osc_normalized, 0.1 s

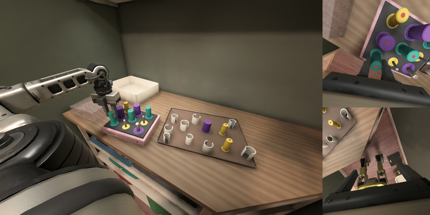R 317 -126 270, 0 0 -100, 0 -100 0, 110. L 238 536 108, 0 0 -100, 58 -81 0, 29. Base. Head 44 34. Camera 104 62 435, 60 58 -56, 70 -72 0

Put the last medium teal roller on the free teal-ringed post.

[0.000, 0.000, 0.000, 0.000, 0.000, 0.000, -1.00, 0.000, 0.000, -0.023, 0.000, 0.000, 0.000, 0.51, 0.000, 0.000, 0.000, 0.000, 0.000]
